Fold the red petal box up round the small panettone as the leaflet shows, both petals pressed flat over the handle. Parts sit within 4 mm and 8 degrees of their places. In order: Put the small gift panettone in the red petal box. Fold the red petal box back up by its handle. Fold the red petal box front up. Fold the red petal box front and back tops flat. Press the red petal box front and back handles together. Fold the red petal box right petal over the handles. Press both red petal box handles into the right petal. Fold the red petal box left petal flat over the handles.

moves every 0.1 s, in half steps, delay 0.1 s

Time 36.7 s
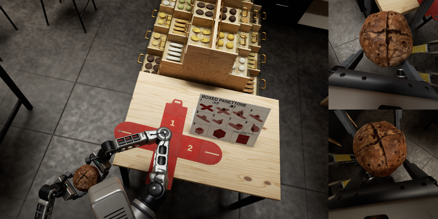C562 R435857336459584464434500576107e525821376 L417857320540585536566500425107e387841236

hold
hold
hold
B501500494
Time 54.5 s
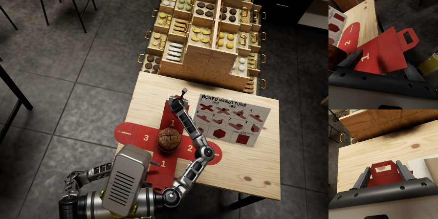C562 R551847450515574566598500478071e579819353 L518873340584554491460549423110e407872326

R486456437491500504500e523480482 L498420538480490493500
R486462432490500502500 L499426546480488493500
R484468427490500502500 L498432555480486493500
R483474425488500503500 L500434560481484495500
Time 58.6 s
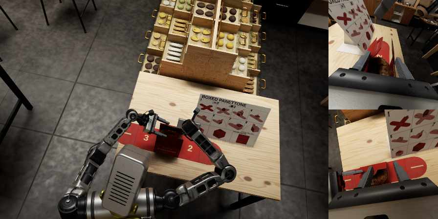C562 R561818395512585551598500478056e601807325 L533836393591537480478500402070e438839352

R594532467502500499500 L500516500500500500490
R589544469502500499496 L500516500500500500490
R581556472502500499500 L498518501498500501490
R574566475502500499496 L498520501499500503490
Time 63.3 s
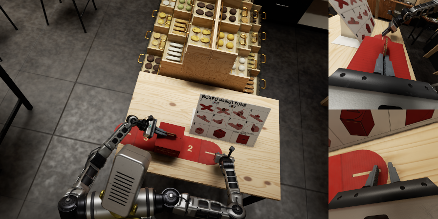C562 R621884375512582557598500479027e606808280 L533852392591537480479500402004e438846349

R500506500500500500497
hold
R500506500498500501497
hold
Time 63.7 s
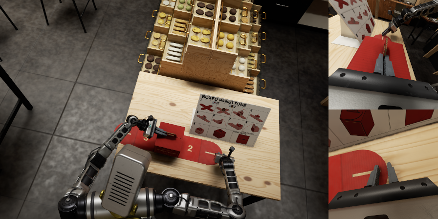C562 R622884375512581557598500479022e606808280 L533852392591537480479500402004e438846349

hold
hold
R498488501497500493495
R497468499495500483500
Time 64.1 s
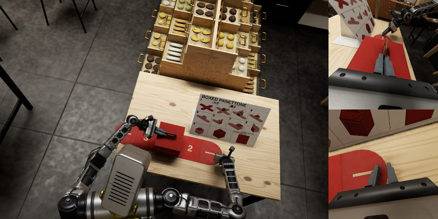C562 R622884375513582556598499479020e606808280 L533852392591537480479500402004e438846349

R494448502495500476500e497504488
R493442503493500473500
R489442504495500472500
R486444503495500472500
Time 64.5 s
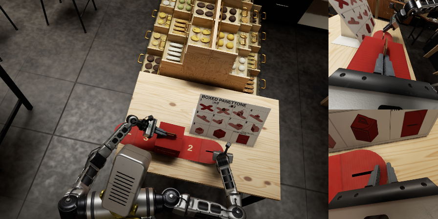C562 R620873375529580552596479479020e605808278 L533852392591537480479500402004e438846349

R484444504493500473500 L500502500
R481444506493500473500
R478446504495500472500
R476448505496500474500
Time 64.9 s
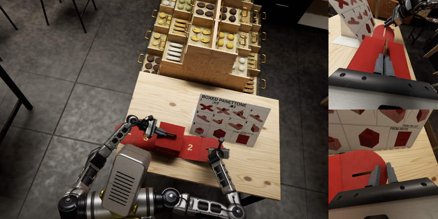C562 R616861376547574548588458480020e606808280 L533852392591537480479500402004e438847349

R474450506494498474500
R471450507494498474500
R469452508494500474500
R467454509495500476500
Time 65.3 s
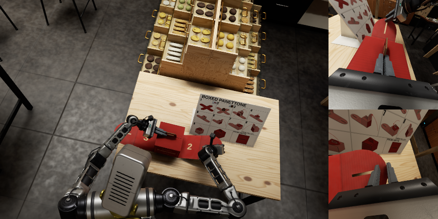C562 R610848378562564545576438483020e607808288 L533852392591537480479500402004e438847349

R465456510495500476500
R462458509495500476500
R464462508496500478500
R471470507495500483514
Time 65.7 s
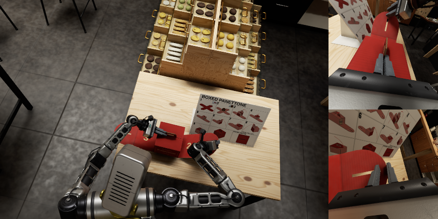C562 R602840379572555543565426485020e607809297 L533852392591537480479500402004e438847349

R483484505498500490500
hold
R500500500500500500500
R502502499499500503500
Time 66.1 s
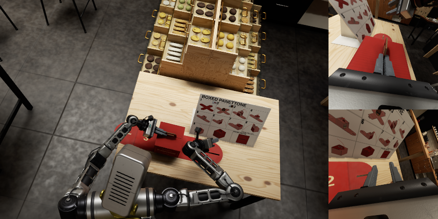C562 R599836380575550542560421486034e607811304 L533852392591537480479500402004e438847349

R507510497501500513500
R513518495504500522500
R517524493506500530503
R516528491505500535500
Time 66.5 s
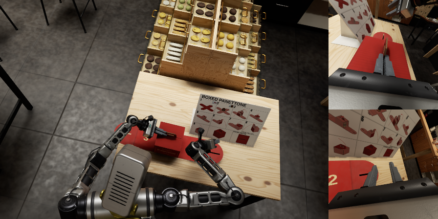C562 R601839379569558543569429485034e607810300 L533852392591537480479500402004e438847349

R516528491506500536500e500498442
R516526491506498536500e496502446
R516526491506498536500e493502451
R516526491505500535503
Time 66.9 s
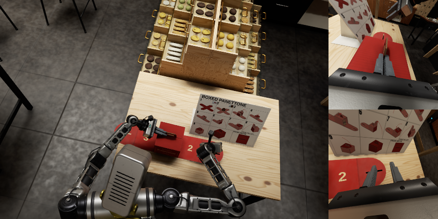C562 R605845377551573546585451483037e607809288 L533852392591537480479500402004e438847349

R516524491505500535500
R516524491506500536500
R516524491506500536500
R516522491505500535500
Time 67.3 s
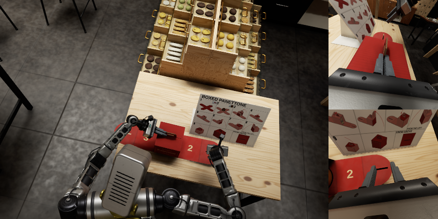C562 R608851375530582549595477481040e606809278 L533852392591537480479500402004e438847349

R515522490505500535500
R515522490506500536504
R514522492506500536500e497514486
R514520492507500534500e496520489
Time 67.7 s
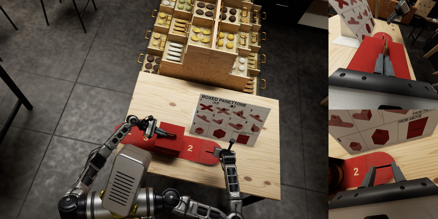C562 R612856373504584554598508480044e604811272 L533852392591537480479500402004e438847349

R514520492505500535500
R516520491506500536500
R516520491506500536500
R516518491505500535503
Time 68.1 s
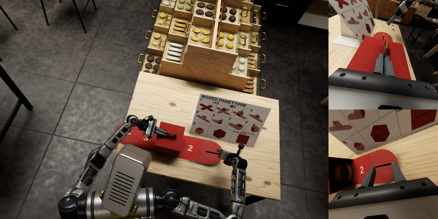C562 R616861371482580558592535481044e603815271 L533852392591537480479500402004e438847349

R514518492505498535500
R514518492505500535500
R516516491506500536500
R516516491506500536500
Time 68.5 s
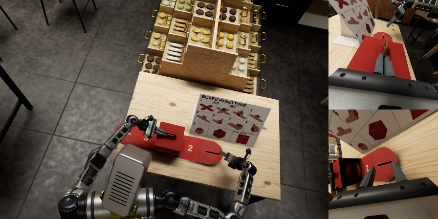C562 R619864369464571560581556483047e604817273 L533852392591537480479500402004e438847349

R516516491505500535500e504524526
R516516491505500535503
R516514491506500530500
R513512495503500525500
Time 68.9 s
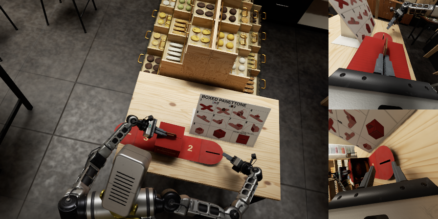C562 R623867367446556563563576486047e605822279 L533852392591537480479500402004e438847349

R507506497501500514500
hold
hold
hold
hold
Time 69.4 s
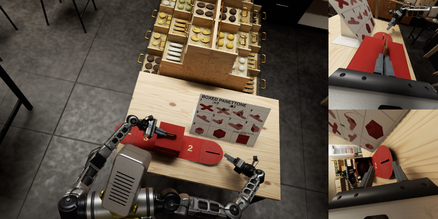C562 R624868367441550564556582488050e606823283 L533852392591537480479500402004e438847349

hold
R498514501
R496530500
R492536501
R487536501500502500500
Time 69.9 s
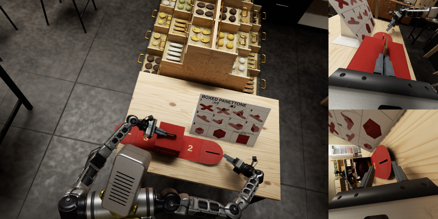C562 R623872367441550564556582487050e606823284 L533852392591537480479500402004e438847349

R480524504
R472510505
R472504505
R476502505
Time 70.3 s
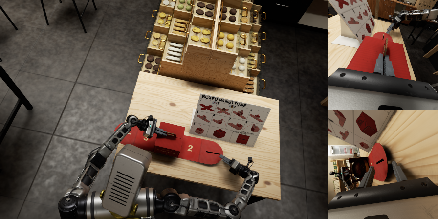C562 R619877367442550564556582487050e605825282 L533852392591537480479500402004e438847349

R486500503
R494496502
R496480501
R490460502
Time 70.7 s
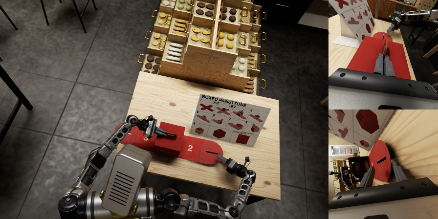C562 R616876368442550564556582487050e605824280 L533852392591537480479500402004e438847349

R480438504e497490475
R471420507e495490472
R464414508e493490471
R460414507 Le505502496
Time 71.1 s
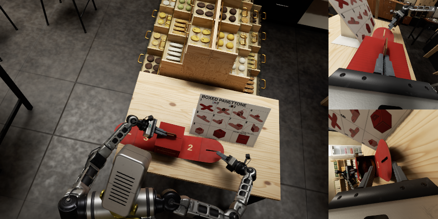C562 R612864369442550564556582487050e604822275 L533852392591537480479500402004e438847349

R454416510
R449420512
R443424514
R439430514
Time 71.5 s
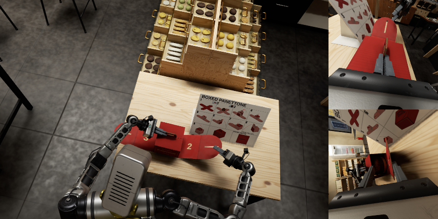C562 R602845371442550564556582487050e603819270 L533852392591537480478500402004e439847348

R433436516
R427440516e502494506
R423446518
R419452519
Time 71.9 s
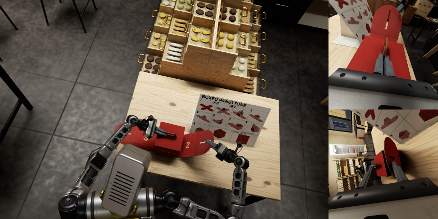C562 R587831375442550564556582487050e603816270 L533852392591537480479500402004e439847348

R415462519
R413468520
R411476520e509490529
R409484521e510494537
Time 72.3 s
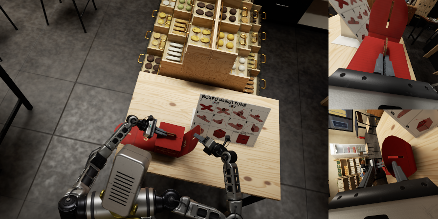C562 R568822379442550564556582487050e604813274 L533852392591537480479500402004e439847348

R409492519
R409502519
R411518520
R419528519
